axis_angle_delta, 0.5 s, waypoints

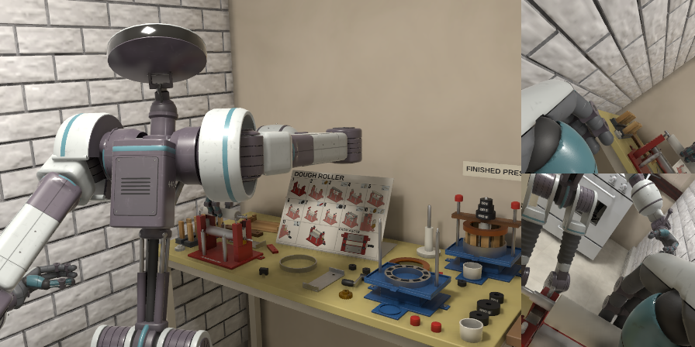R 535 -14 177, 0 0 -100, -87 50 -1, 29, tips 22 37 152, 33 86 154, 10 86 154. L 135 369 82, 46 -89 -4, -89 -46 -3, 60, tips 21 -18 153, 30 -98 155, 6 -98 154. Base. Camera -1166 -510 675, 96 20 -20, 19 -98 -5

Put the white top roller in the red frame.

right position: 0.3 -0.2 -2.7; rotation: -0.02 0.07 -1.00 0.5; gripper: 1.4; thumb: 0.5 4.2 -1.9; index: -0.2 -2.2 -0.7; middle: -0.1 -2.2 -0.9
left position: 0.0 0.0 0.0; gripper: 6.0; thumb: 0.0 0.0 0.0; index: 0.0 0.0 0.0; middle: 0.0 0.0 0.0
base: 0.0 0.0 0.0
